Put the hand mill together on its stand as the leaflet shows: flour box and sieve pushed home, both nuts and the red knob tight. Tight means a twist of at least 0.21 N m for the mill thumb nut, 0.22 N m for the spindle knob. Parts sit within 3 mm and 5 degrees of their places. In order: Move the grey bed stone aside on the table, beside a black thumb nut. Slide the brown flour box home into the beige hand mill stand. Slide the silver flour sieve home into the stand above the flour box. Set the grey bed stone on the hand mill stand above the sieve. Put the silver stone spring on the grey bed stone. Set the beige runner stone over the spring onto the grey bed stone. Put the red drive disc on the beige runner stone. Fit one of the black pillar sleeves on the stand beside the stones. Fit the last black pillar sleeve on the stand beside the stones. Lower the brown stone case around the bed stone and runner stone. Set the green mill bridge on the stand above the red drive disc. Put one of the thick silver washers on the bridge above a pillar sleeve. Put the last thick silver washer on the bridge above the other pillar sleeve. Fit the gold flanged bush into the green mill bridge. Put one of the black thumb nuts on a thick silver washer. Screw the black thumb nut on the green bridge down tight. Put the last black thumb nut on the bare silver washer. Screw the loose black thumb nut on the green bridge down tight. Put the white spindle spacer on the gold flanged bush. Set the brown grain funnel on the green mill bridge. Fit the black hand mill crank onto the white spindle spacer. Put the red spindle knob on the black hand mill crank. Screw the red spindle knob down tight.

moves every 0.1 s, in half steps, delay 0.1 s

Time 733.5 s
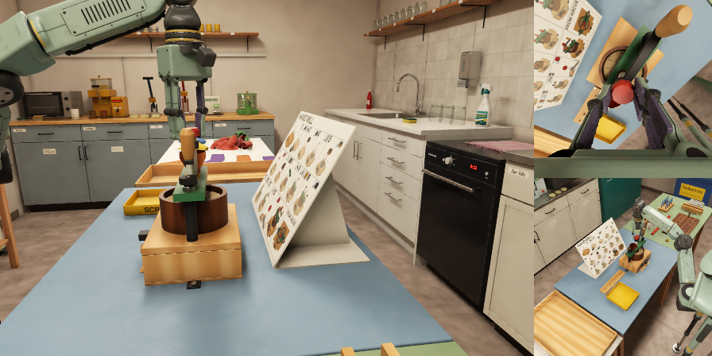C514 R463519423500600500419500442035e381493411

R500500500500620500500
R500500500500620500500e501500499
R500500500500620500500e503504497
R500500500500620500500e501502499
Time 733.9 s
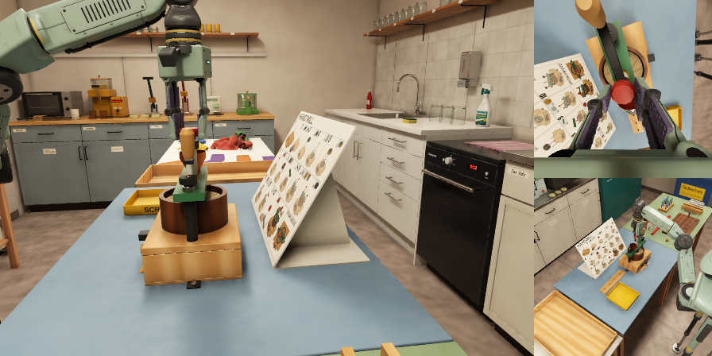C514 R464519423500600500404500528035e381492412

R500500500500612500500
R500500500500570500500e500500500
R500500500500528500500
hold
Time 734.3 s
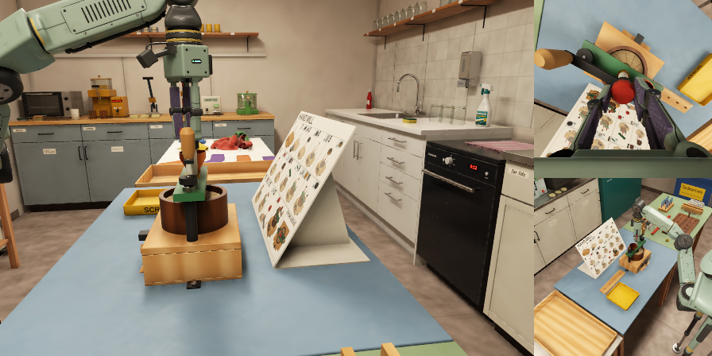C514 R464519423500600500440500580035e381492412

hold
R499500501500450500511
R499500501500400500500
R499500501500382500500
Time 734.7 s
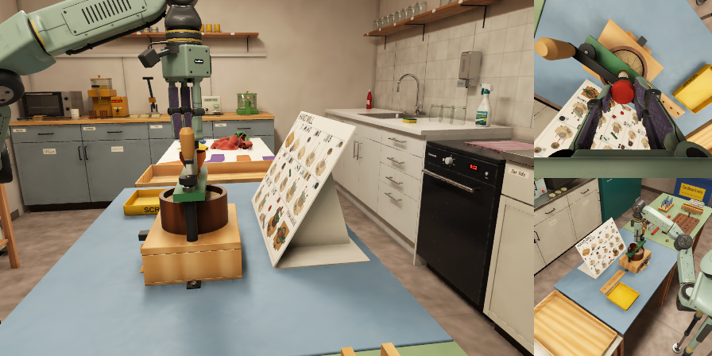C514 R464519423500600500422500563038e381493411

R500500500500382500500
R500500500500380500500
R500500500500376500500
R499502499500378500500
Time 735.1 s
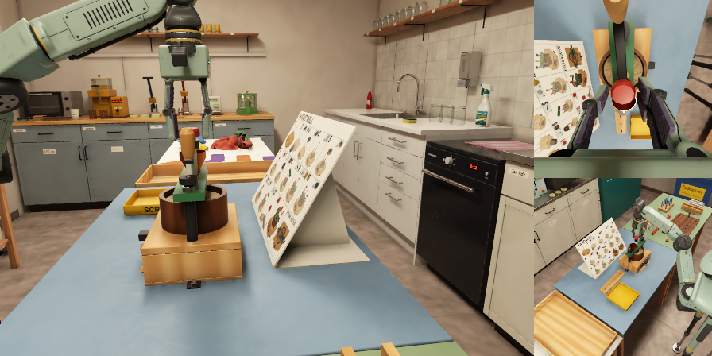C514 R463519423500600500405500467046e383497410

R499500499500382500500
R500500500500380500500
R500500500500378500500e503504500
R500500500500378500500
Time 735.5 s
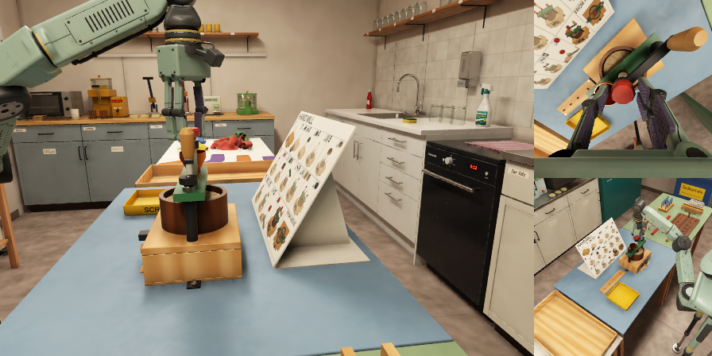C514 R463519423500600500466500406046e384499409

R500500500500380500500e499498501
R500500500500380500500
R501500499500378500500e497498500
R501500499500380500500
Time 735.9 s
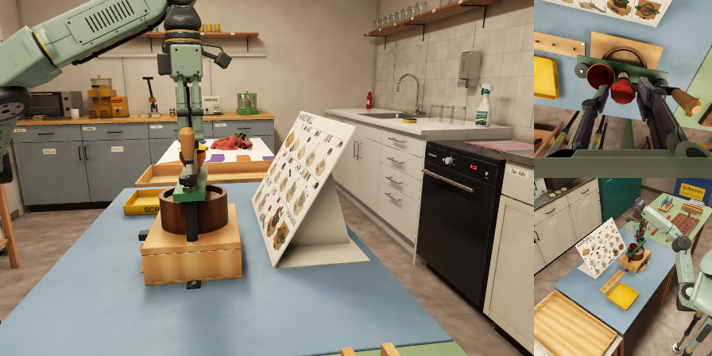C514 R463519423500600500542500409046e384499409

R501500499500382500500e500498500
R500500500500380500500
R500500500500380500500e499498501
R501500501500380500500
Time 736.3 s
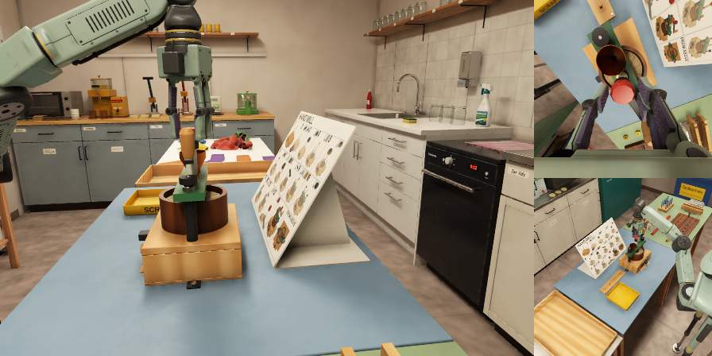C514 R463519422500600500597500476046e384499409

R501500501500380500500e500498503
R501500501500378500500
R500500500500380500500e499496501
R500500500500382500500
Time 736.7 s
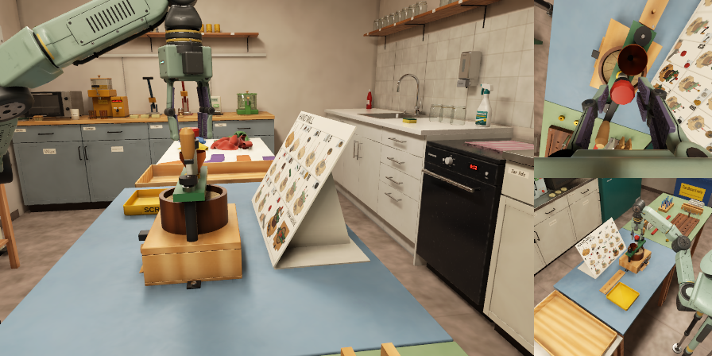C514 R464519423500600500579500561046e384499409

R500498500500396500484e499496501
R500500500500478500500
R500500500500568500500
R499500499500614500500
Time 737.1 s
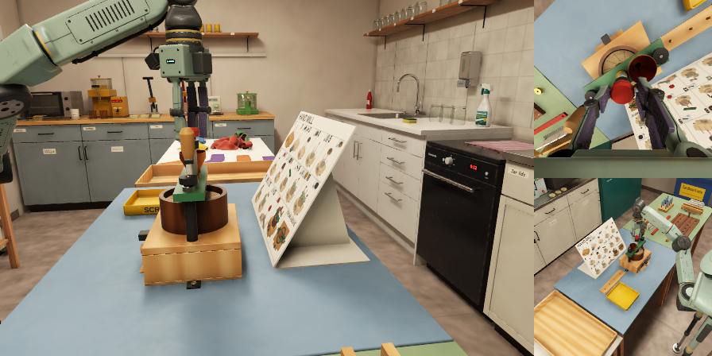C514 R464519423500600500549500587039e384498409

R500500500500620500500
R500500500500622500500
R500500500500620500492
R500500500500622500500
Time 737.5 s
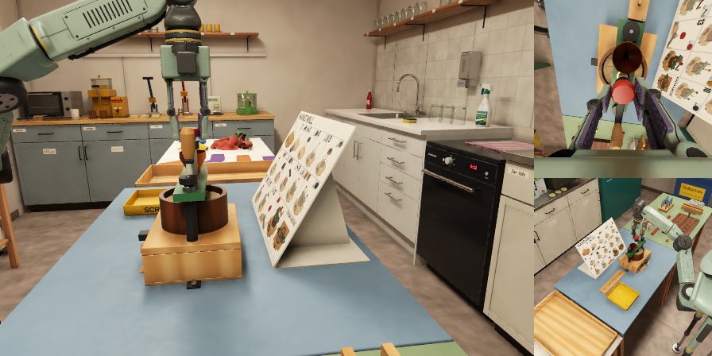C514 R463519422500600500599500517036e382496410

R500500500500620500500
R500500500500620500500e496494502
R500500500500620500500
R500500500500622500500e501504499
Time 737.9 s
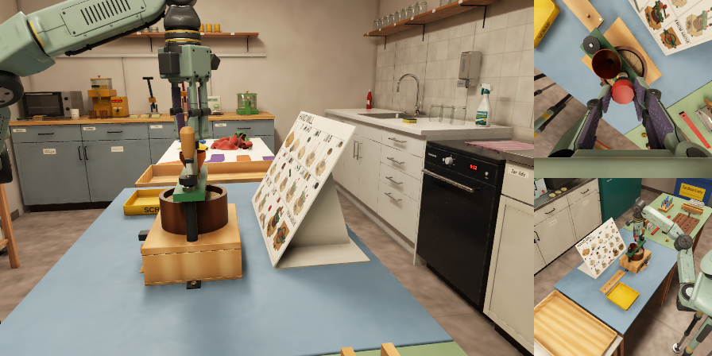C514 R463519422500600500575500433036e381493411

R500500500500620500500
R500500500500622500500e503504497
R500500500500622500500
R500500500500622500500e499496501
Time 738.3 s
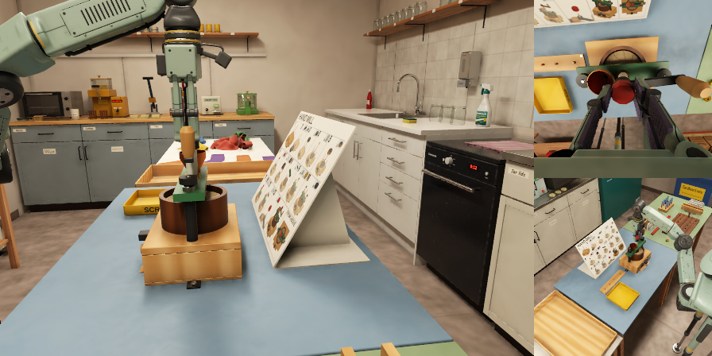C514 R463519423500600500494500400036e381493411

R500500500500620500500e503504500
R500500500500620500500
R500500500500622500500e499496501
R500500500500620500500e501502499
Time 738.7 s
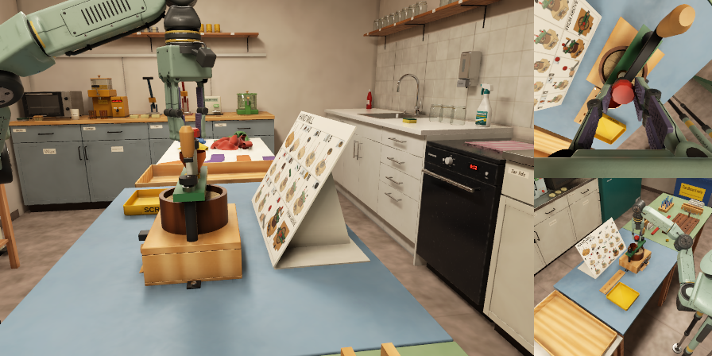C514 R463519423500600500419500442036e381493411

R500500500500620500500
R500500500500622500500
R500500500500622500500e499494504
R500500500500620500500e501502499
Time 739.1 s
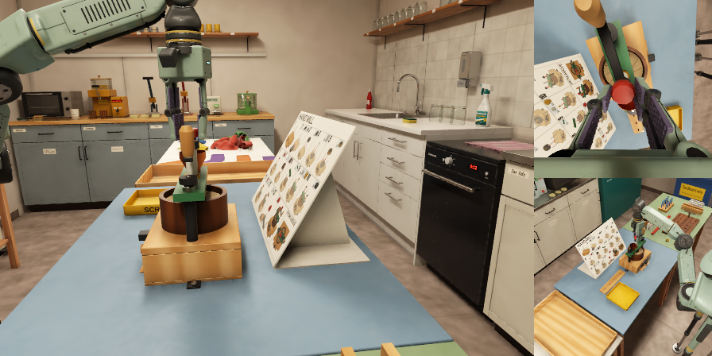C514 R464519423500600500404500528036e381492411

R500500500500612500500
R500500500500570500500e500500500
R500500500500526500500
hold
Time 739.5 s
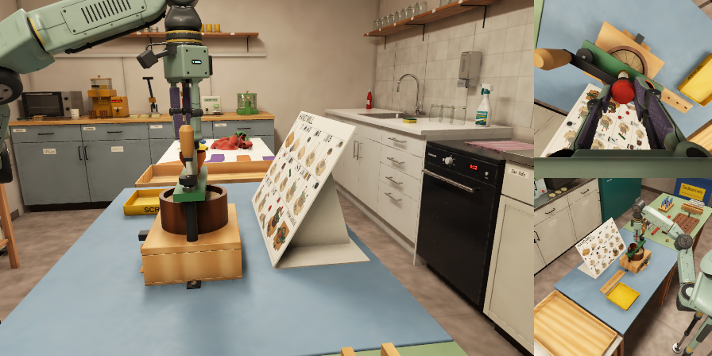C514 R464519423500600500440500580036e381492411

hold
R499500501500454500510
R499500501500406500500
R499500501500388500500
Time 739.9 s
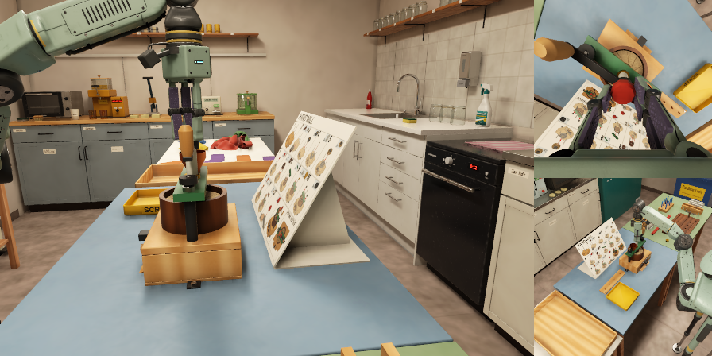C514 R464519423500600500423500564038e381493411

R499500501500388500500
R500502500500388500500
R500500500500388500500
R500500500500388500500
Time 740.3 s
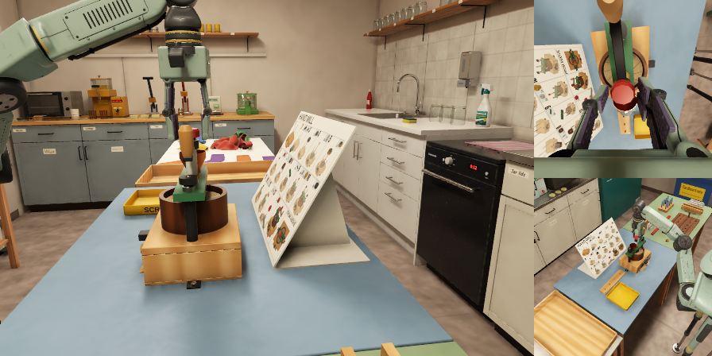C514 R463519423500600500401500486046e382496410

R499500499500388500500
R499500499500388500500
R500500500500388500500
R500500500500386500500e503502500
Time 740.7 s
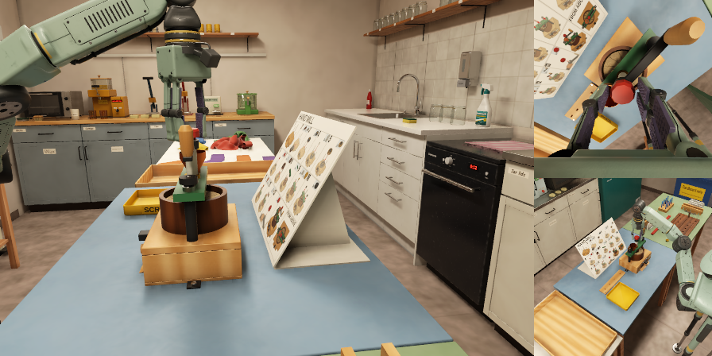C514 R463519423500600500444500417046e384499409

R500500500500388500500
R499500499500388500500e500498500
R501500499500388500500
R501500499500388500500e499498501
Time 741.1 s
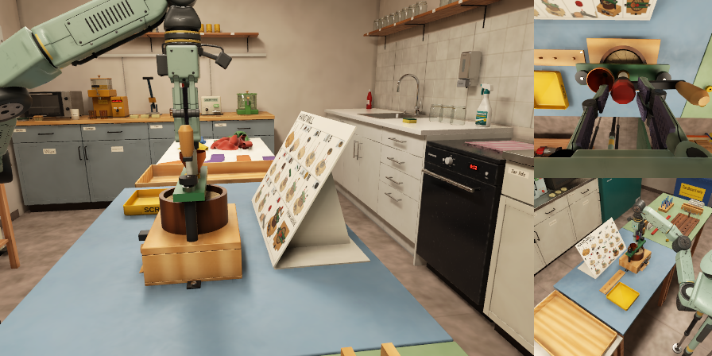C514 R463519423500600500524500403046e384499409

R501500501500386500500
R500500500500386500500e499498501
R501500499500388500500
R501500499500388500500e499498501
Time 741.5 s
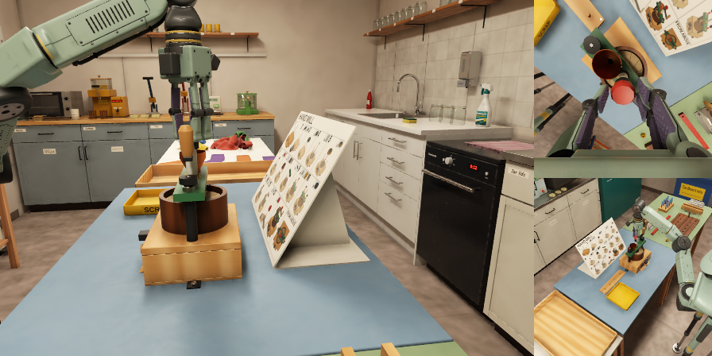C514 R463519422500600500588500453046e384499409

R501500501500388500500
R500500500500386500500e500498500
R500500500500388500500
R500500500500388500500e499496501
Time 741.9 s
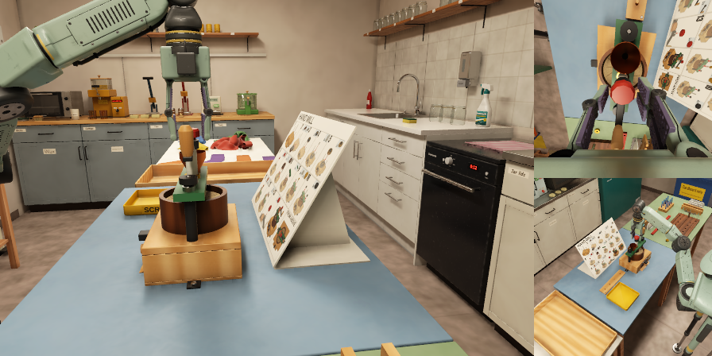C514 R464519422500600500594500534046e384499409

R501500501500386500500
R501500501500388500500e500498500
R501500501500396500460
R500500500500434500460
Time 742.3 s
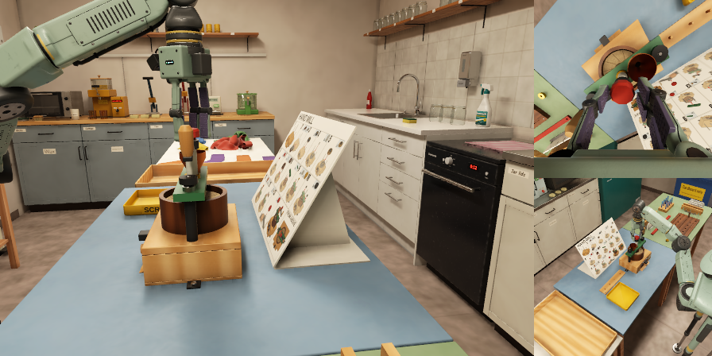C514 R464519423500600500538500593046e384499409

R500500500500476500460
R500500500500496500461
hold
hold
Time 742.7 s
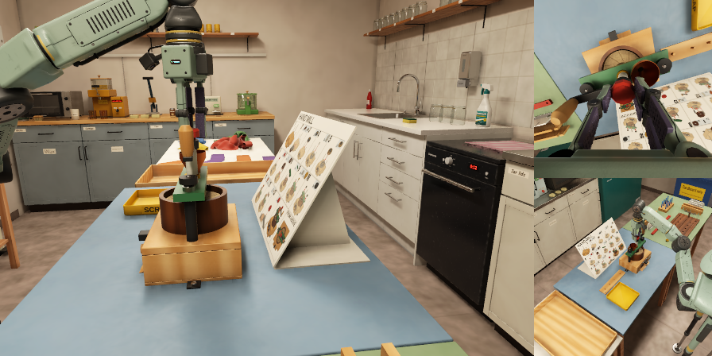C514 R464519423500600500519500598035e385500409

hold
hold
R500500500500548500500e494490503
R500500500500594500500
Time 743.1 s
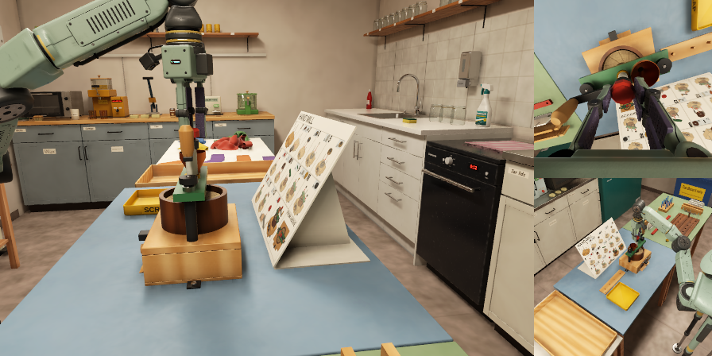C514 R464519423500600500523500597035e385500409

R500500500500612500500
R500500500500614500500
R500500500500614500500
R500502500500612500500
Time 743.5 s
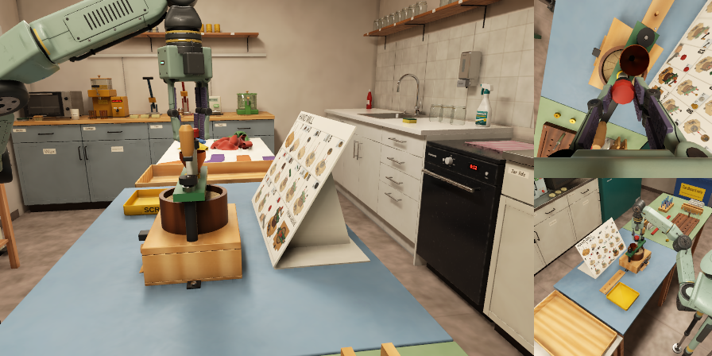C514 R464519422500600500587500549035e383497409

R500502500500614500500
R500502500500614500500e488480508
R500502500500612500500e494490503
R499502501500614500500
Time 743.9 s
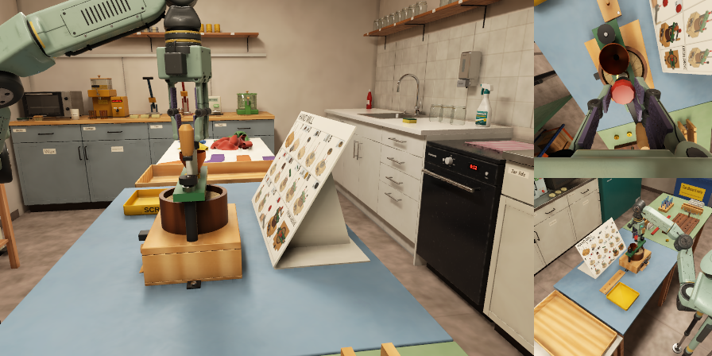C514 R463519422500600500595500467035e381493411

R499502501500614500500e500504497
R499502501500616500500e504508496
R499502501500616500500
R499502501500614500500e500498500
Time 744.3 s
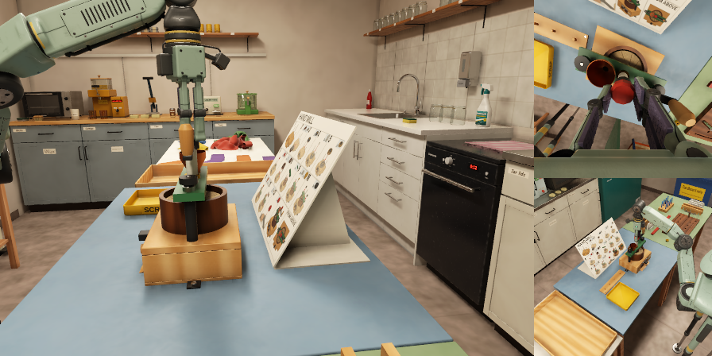C514 R463519422500600500538500408035e381494410

R499502501500614500500e501502499
R499502501500614500500
R499502501500612500500e503502497
R499502501500610500500
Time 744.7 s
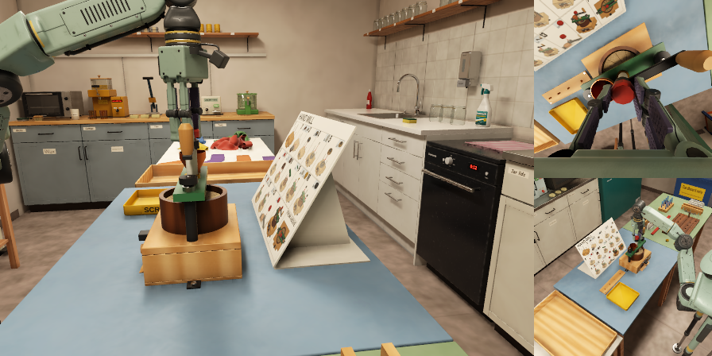C514 R463519423500600500456500410035e381493411

R499502501500586500500
R500502500500560500500
R500502500500546500500e501504499
R500500500500546500500e505514494
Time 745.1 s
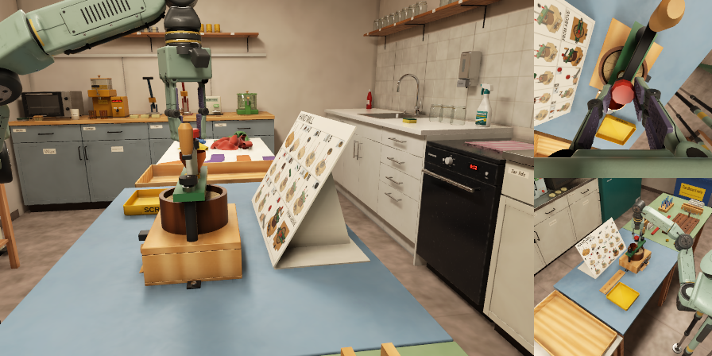C514 R463520423500600500414500449035e380492411

R499500501500546500500
R499500501500544500500
R500500500500544500500
R500500500500546500500
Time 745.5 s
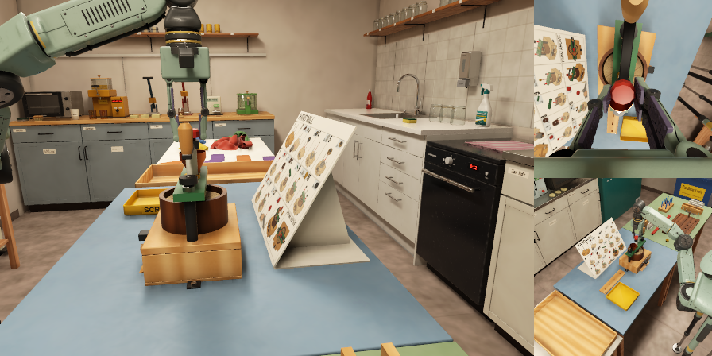C514 R463520423500600500402500480035e381493411

R500500500500546500500
R500500500500546500500
R500500500500544500500e504510496
R500500500500544500500
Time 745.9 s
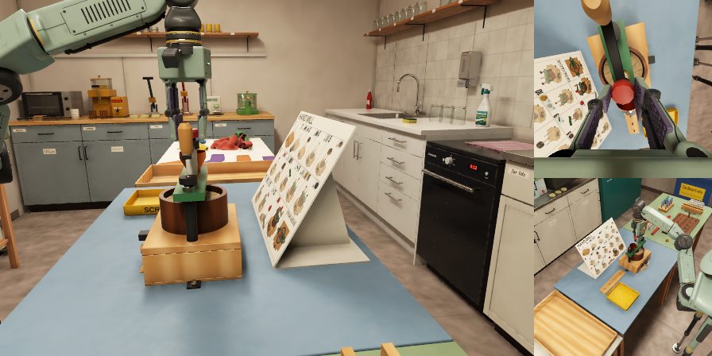C514 R463520423500600500401500514035e381492411

R500500500500546500500
R500500500500544500500
R500500500500498500500
hold
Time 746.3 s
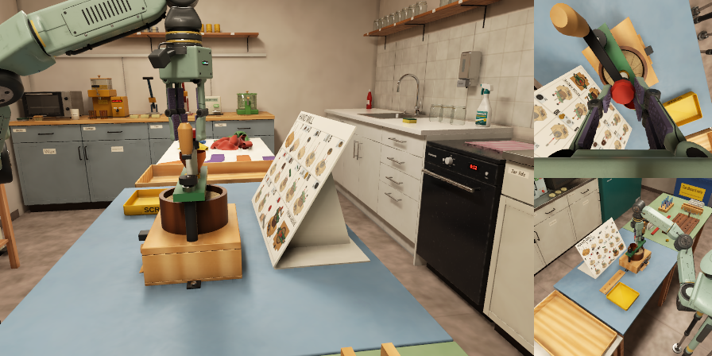C514 R464520423500600500409500541035e381493411

hold
hold
hold
R500500500500508500500
R500500500500518500500
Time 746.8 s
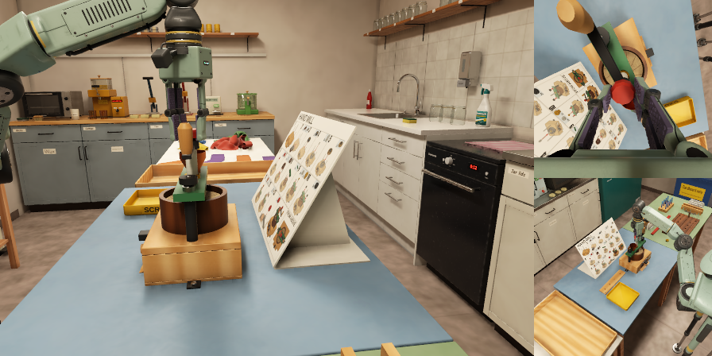C514 R464520423500600500406500534035e381493411

R500500500500524500500
R500500500500524500500
R499500499500516500500
hold
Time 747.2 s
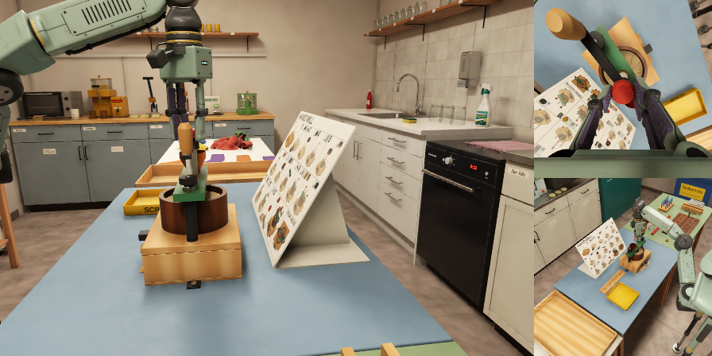C514 R464520423500600500412500548035e381492411

hold
R500500500500504500514
hold
R500500500500502500500
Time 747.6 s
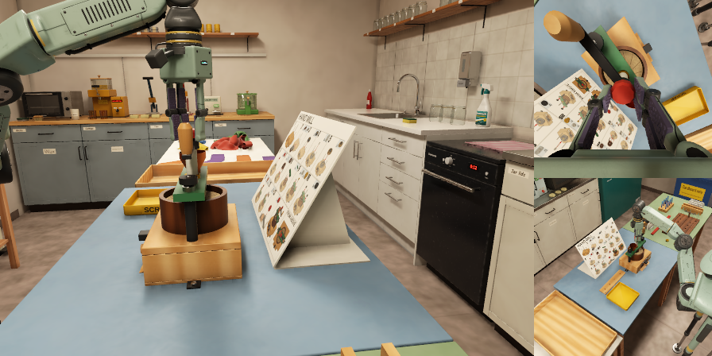C514 R464520423500600500413500549036e381492411

hold
hold
hold
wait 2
R500486500500500500540
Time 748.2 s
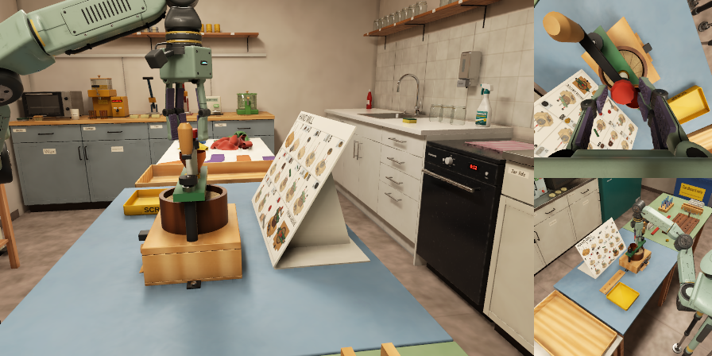C514 R464520423500600500413500549049e381492411

R500472500500500500540e509498511
R499466501500500500540e515500514
R499470504500500500536e515500514
R496478513e506498508
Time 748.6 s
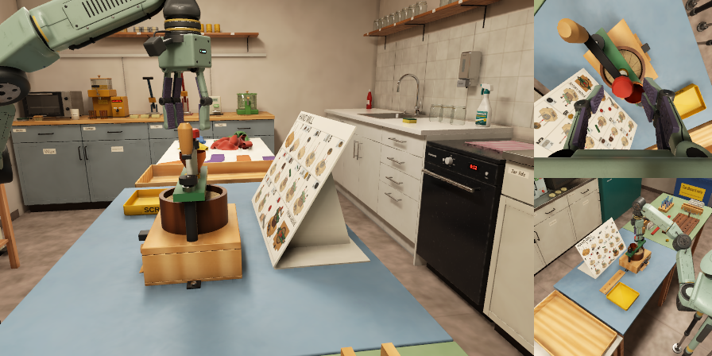C514 R463514423500600500413500549066e382492413

R490488526e500498500
R481496550e491496495
R473502570e487496491
R466506586e488496492
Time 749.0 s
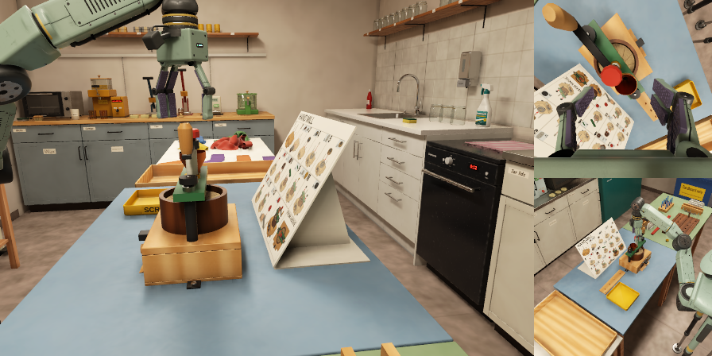C514 R460512431500600500413500549090e382492414

R461512595e491498492
R454516599e498508490
R448518597e507516490
R448518588e504512493
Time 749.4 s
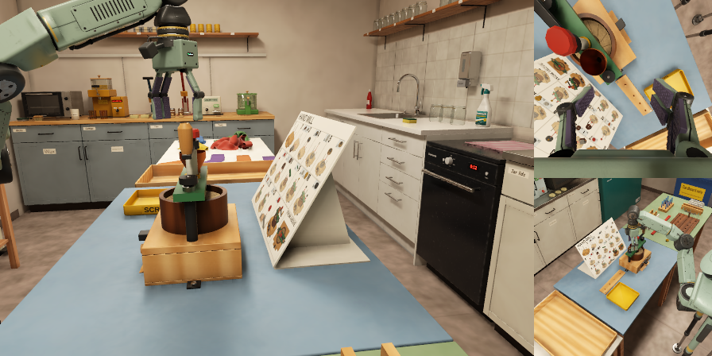C514 R450515454500600499413501549090e380492411

R452516575
R465510552
R479506532
R491504516
